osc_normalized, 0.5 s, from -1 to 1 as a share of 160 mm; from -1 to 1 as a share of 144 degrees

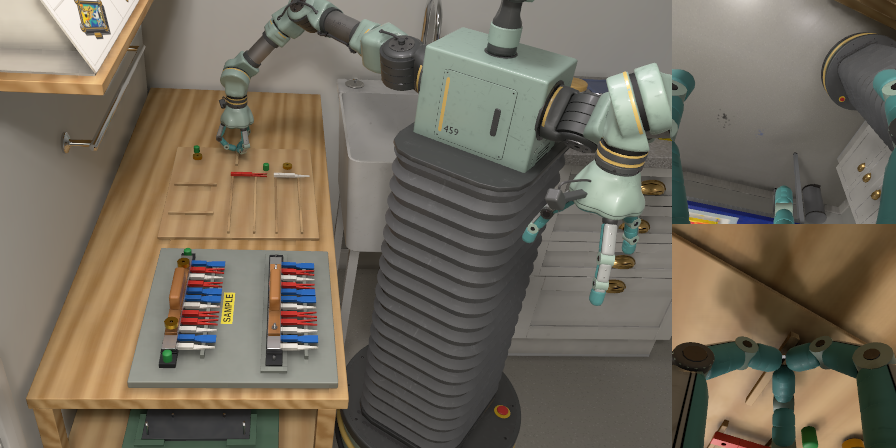R 36 -736 822, 0 0 -100, -65 76 0, 6, tips 0 -11 132, 9 5 133, -10 6 133. L 511 365 1260, 0 0 -100, 0 -100 0, 142, tips 0 82 147, 71 -41 147, -71 -41 147. Base. Camera 1352 494 1818, -69 -45 -57, -59 81 7

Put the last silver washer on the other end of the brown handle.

[0.400, 0.506, 0.098, 0.001, -0.002, 0.034, 1.00, 0.000, 0.000, 0.000, 0.000, 0.000, 0.000, 0.000, 0.000, 0.000, 0.000, 0.002, -0.001, 0.000, 0.000, 0.000, -1.00, 0.000, 0.000, 0.000, 0.000, 0.000, 0.000, 0.000, 0.000, 0.000, 0.000, 0.000, 0.000]
